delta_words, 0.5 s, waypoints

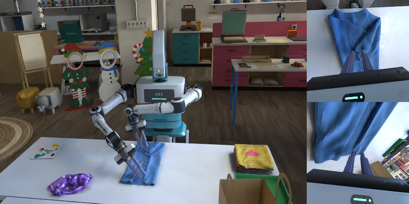R -104 921 1318, 60 67 -43, 78 -60 16, 20. L -99 912 1615, 30 95 -8, 94 -30 -14, 25. Base. Camera 1725, -1 35 94, 100 4 0

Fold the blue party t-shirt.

R left 39 up 55 away 20 tipaway 4 cw 6 tipleft 9 open 8 L right 14 up 40 away 4 tipaway 1 tipleft 8 open 12 B500500500
